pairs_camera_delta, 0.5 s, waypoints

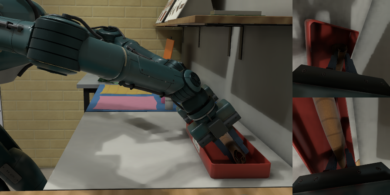R 215 130 755, 63 75 20, 77 -63 -10, 24. L 205 88 926, 65 74 18, 76 -64 -12, 23. Base. Camera 315, 1 -98 -21

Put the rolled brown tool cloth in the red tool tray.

R: position x=-11 y=-21 z=-5 grip=+13 | L: position x=-10 y=-20 z=-5 rotation rx=+0.1 ry=+0.0 rz=+0.1 grip=+15
